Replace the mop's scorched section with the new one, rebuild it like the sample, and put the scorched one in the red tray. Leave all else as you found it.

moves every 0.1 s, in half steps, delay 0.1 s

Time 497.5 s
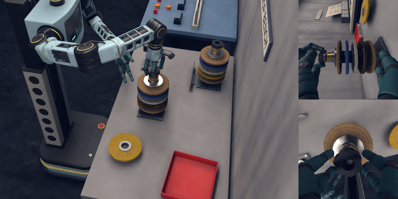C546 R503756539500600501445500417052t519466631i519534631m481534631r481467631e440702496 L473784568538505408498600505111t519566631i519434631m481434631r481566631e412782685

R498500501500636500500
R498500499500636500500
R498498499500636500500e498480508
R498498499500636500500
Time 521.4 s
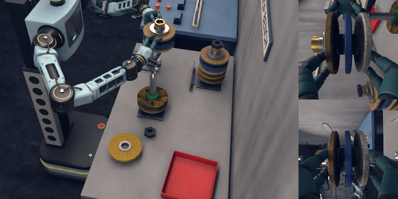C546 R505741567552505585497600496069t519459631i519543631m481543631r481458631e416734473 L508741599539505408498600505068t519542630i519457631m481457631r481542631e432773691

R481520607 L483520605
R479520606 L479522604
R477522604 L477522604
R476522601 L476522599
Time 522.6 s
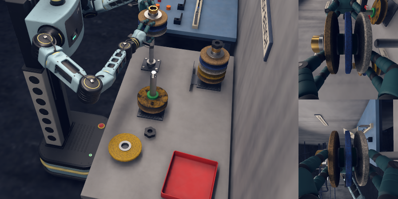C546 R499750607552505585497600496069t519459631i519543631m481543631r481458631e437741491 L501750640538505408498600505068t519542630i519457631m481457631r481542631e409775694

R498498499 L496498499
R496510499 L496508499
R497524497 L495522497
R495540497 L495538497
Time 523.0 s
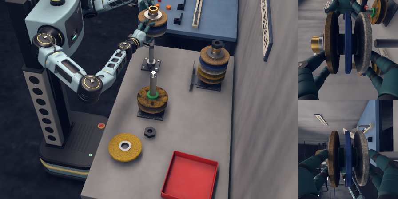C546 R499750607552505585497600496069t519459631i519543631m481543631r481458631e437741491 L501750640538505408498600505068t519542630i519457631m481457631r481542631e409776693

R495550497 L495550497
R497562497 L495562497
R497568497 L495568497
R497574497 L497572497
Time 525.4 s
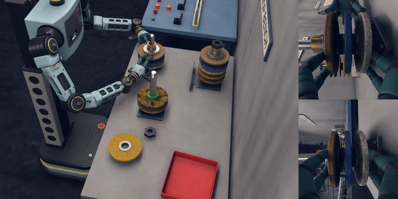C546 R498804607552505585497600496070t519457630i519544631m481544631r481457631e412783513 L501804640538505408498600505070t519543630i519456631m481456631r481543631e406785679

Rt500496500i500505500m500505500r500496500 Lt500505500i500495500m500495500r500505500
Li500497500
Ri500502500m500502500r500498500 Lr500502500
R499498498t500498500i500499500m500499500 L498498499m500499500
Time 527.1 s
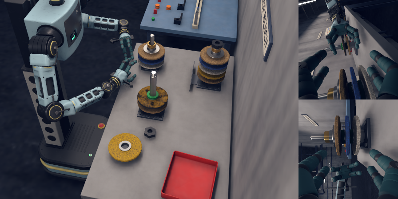C546 R474803593556506582497600495079t519453631i519548631m481548631r481453631e388781498 L467802625513511401519597513079t519548631i519452631m481452631r481548631e385780679

R483496421501512498500e435480481 L459490413514528469500
R498496421501516498500 L489498425516516463500
R510496422500518500500 L516500432517508459500
R512496422500518500500 L530496431519504457500
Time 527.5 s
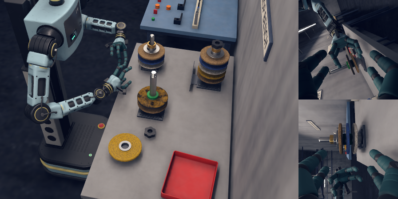C546 R470802580562505578497600496079t519453631i519548631m481548631r481453631e376777494 L458801610498519402538591517079t519548631i519452631m481452631r481548631e384780678

R514498423502518501500 L540490426520504456500
R514498423501518498500 L547484421520504456500
R514498423501516498500 L552480418517504457500
R514496423501516498500 L557480418517504457500
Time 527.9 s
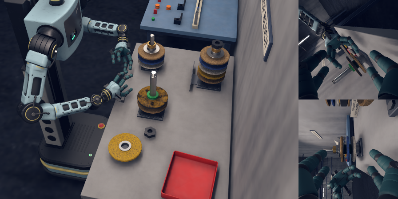C546 R472801566570506571496600496079t519453631i519548631m481548631r481453631e370775493 L464800597501530405561575524079t519548631i519452631m481452631r481548631e391784675

R514498423500516500500 L558478418517502457500
R513498425502516501500 L560476421518502455500
R513498425500516500500 L560474421518502455500e572520453
R511496424500516500500 L560472421520502456500e576516445
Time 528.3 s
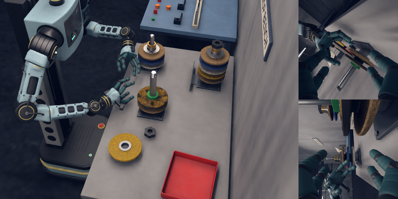C546 R475801552576505565496600496079t519453631i519548631m481548631r481453631e365772492 L474797582508538408579554529080t519548631i519452631m481452631r481548631e404788669

R512496422500514500500 L562470419519502457500e579510442
R509496424500514500500 L564468422517502457500e581504443
R511496426501514498500 L565466424517504457500e579496442
R508498430501516498500 L564466428517504457500e575492443
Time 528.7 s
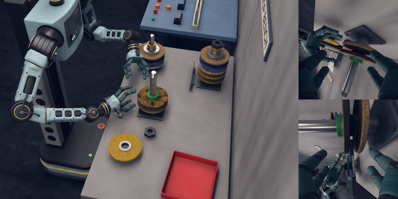C546 R477800538581506558495600497079t519453631i519548631m481548631r481453631e363770491 L485792568517545412590529532080t519548631i519452631m481452631r481548631e417790660

R507498440501514498500 L556472436516502461500
R504498453500510500500 L546480442512502468500
R503498472 L536492441
L529500435504500491500
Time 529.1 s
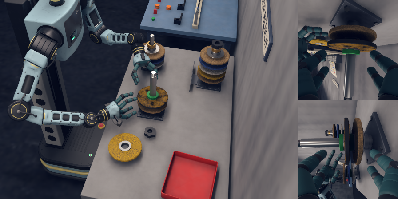C546 R479800527585505552496600498079t519453631i519548631m481548631r481453631e361770491 L496788556526548416595504531080t519548631i519452631m481452631r481548631e429789651

L526510430
L524516430
L519516441
R497498503 L514512454e511488459
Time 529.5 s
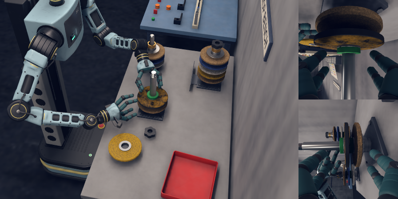C546 R479800525586505551495600497079t519453631i519548631m481548631r481453631e361769491 L501789544527549417595500531080t519548631i519452631m481452631r481548631e435786642

L507506473
L503500488
hold
hold
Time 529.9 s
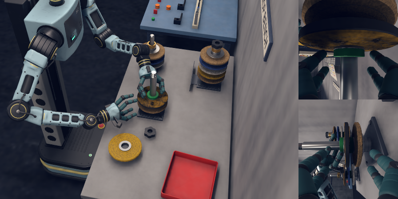C546 R479800525586505551495600497079t519453631i519548631m481548631r481453631e361769491 L503791537527549417595500531080t519548631i519452631m481452631r481548631e437784636

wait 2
Rt500512500i500488500m500488500r500512500 Lt500488500i500513500m500512500r500488500
hold
Rt500512500i500488500m500488500r500512500 Lt500489500i500512500m500512500r500488500
Rt500512500i500488500m500488500r500512500 Lt500488500i500512500m500512500r500488500
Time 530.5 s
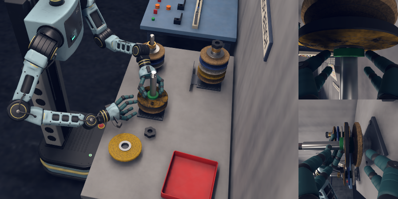C546 R479800525586505551495600497060t519463631i519539631m481539631r481462631e361769491 L503791537527549417595500531060t519538631i519462631m481461631r481539631e437784636

Rt500512500i500488500m500488500r500512500 Lt500496500i500507500m500507500r500493500
Rt500512500i500488500m500488500r500512500 Lt500487497i500520496m500520496r500480496
Rt500512500i500488500m500488500r500512500 Lt500476493i500536488m500534488r500466488
Rt500505500i500489500m500489500r500511500 Lt500469489i500545480m500540481r500460481
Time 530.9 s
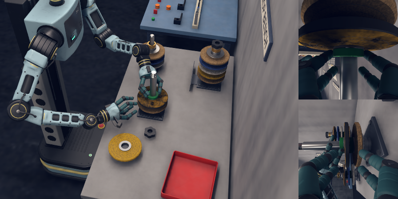C546 R479800525586505551495600497034t519476631i519526631m481526631r481474631e361769491 L503791537527549417595500531050t519533631i519467631m481475630r481525630e437784636

Rt500505500i500494500m500495500r500505500 Lt500471490i500543481m500527486r500473486
Rt500501500i500498500 Lt500471491i500542483m500518492r500481491
Rt500508498i500491497m500491497r500509497 Lt500476494i500536488m500512496r500488496
Rt500501500i500498500m500498500r500501500 Lt500479496i500531491m500507498r500493498
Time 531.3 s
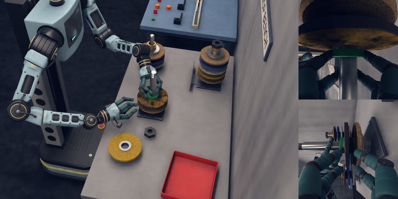C546 R479800525586505551495600497021t519482631i519519631m481519631r481481631e361769491 L503791537527550418595500531048t519532630i519467631m481487627r481513627e437784636

Rt500506498i500489497m500490497r500510497 L497484505t500482497i500527493m500504499r500496499
Rt500498501i500502501m500502501r500498501 L497462503t500484498i500523495m500501500r500499500
Rm500502501 L497432503t500486498i500520496m500498501r500501500
L497410503t500487498i500518497m500496501r500503501
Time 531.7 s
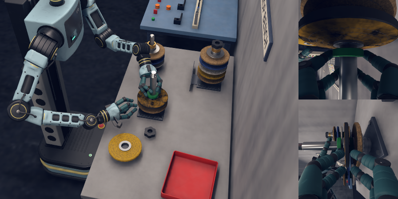C546 R479800525586505551495600497011t519486630i519513630m481513630r481487630e360769491 L503788537527549418595500531049t519532631i519467631m481486628r481515628e437784636

L497398503498500499500t500489498i500516497m500495501r500504501e526482480
L498396501i500515497e529478475
L498396501i500516497m500499500r500501500e532474473
L498396501t500487498i500520496m500503499r500497499e538470473
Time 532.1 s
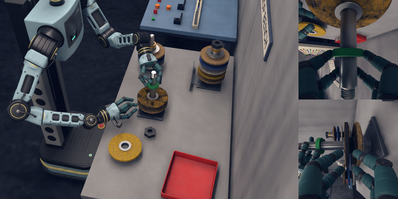C546 R479800525586505551495600497017t519484631i519516631m481516631r481484631e361769491 L503771537528549417595500532050t519533631i519466631m481481629r481518629e442781633

L497396503t500486497i500522495m500506498r500495498e538464473
L498396501t500485497i500523495r500495498e541460471
R505498505 L504404517i500522495m500503499r500497499e538464481
R513498512 L515424545t500487498i500521496m500500499r500499500
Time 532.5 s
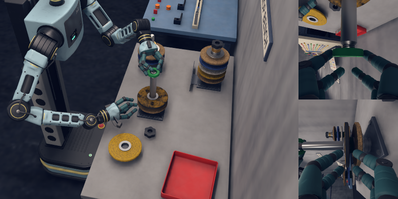C546 R479800525586505551495600497017t519484631i519516631m481516631r481484631e361769491 L503752537528549417595500531049t519532631i519466631m481486628r481514628e448775628

R523498516 L525448577t500488498i500519496m500498501r500502501
R528498520 L534472602t500489498i500517496m500496501r500504501
R528496520 L538486615i500517497m500496501r500505501e513506553
R528496518 L540494618t500490499i500516497e509508554
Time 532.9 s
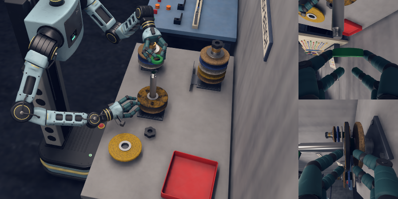C546 R483800527586505551496600497017t519484631i519516631m481516631r481484631e364771491 L508744551528549417595500532050t519532631i519466631m481484628r481516628e454772631

R525496517 L536496607t500488498i500519496m500499500r500501500e508504548
R521492516 L531498589t500486498i500522495m500504499r500496499e508502541
R513492512 L519498561t500484497i500525494m500507498r500493498
L510500534r500493498
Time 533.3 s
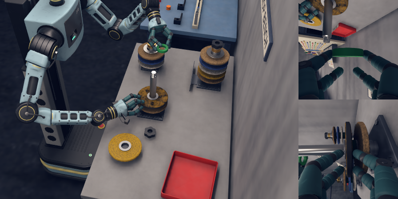C546 R488799530586505551496600497017t519484631i519516631m481516631r481484631e368773491 L514743568528548417595500531049t519532631i519466631m481484628r481516628e455773640

Lt500486497i500523494m500503499r500497499
R499498502 Lt500488498i500520496m500497501r500502501
Lt500490498i500517497m500493502r500507502
Lt500492499i500514498m500491503r500509503
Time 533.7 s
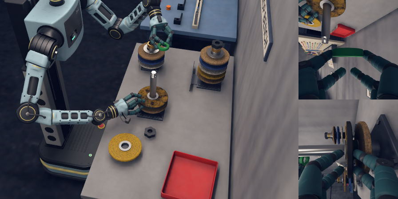C546 R488799530586505551495600497017t519484631i519516631m481516631r481484631e369773490 L515743571527549417595500531049t519532631i519466631m481487627r481513627e456773642

Li500513498m500492502r500508502
R499498502 Lt500490499i501516497m500498501r500502501
L499498504t500487497i501522495m500505498r500495498
Lt500483496i501527493m500511496r500489496
